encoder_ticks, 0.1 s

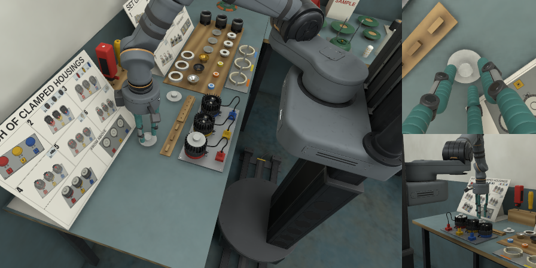R joints 37 -70 58 92 -9 35 24, 530 128 845, 0 0 -100, 1 100 0, 36. Torso joints 823. Base. Camera 275 607 1521, 10 -62 -78, -96 -27 10
2466,1256,2704,3095,1946,2448,2324,36,823,0,0,2048

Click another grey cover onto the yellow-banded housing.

2473,1248,2727,3099,1950,2417,2336,36,823,0,0,2048
